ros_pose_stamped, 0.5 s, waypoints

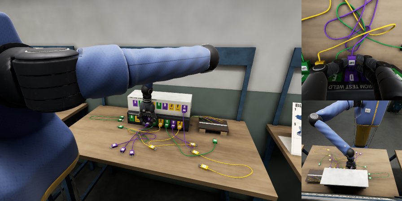R 788 -224 55, 9 4 -99, 3 100 5, 19, tips 0 -21 175, 15 20 178, -15 21 177. Base. Camera -222 -562 667, 88 27 -38, 29 -96 -2
pose: {position: {x: 0.7881, y: -0.2244, z: 0.0552}, orientation: {x: 0.017, y: 0.999, z: 0.022, w: 0.047}}
gripper: {position: 0.0185}
thumb: {thumb_x: 0.0000, thumb_y: -0.0209, thumb_z: 0.1754}
index: {index_x: 0.0152, index_y: 0.0196, index_z: 0.1779}
middle: {middle_x: -0.0152, middle_y: 0.0207, middle_z: 0.1771}
base: {forward: 0.0000, left: 0.0000, turn_left: 0.000}

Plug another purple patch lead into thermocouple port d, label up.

pose: {position: {x: 0.8000, y: -0.2256, z: 0.0520}, orientation: {x: -0.007, y: 0.998, z: 0.023, w: 0.064}}
gripper: {position: 0.0039}
thumb: {thumb_x: 0.0000, thumb_y: 0.0035, thumb_z: 0.1640}
index: {index_x: 0.0152, index_y: -0.0027, index_z: 0.1689}
middle: {middle_x: -0.0152, middle_y: -0.0001, middle_z: 0.1691}
base: {forward: 0.0000, left: 0.0000, turn_left: -0.001}
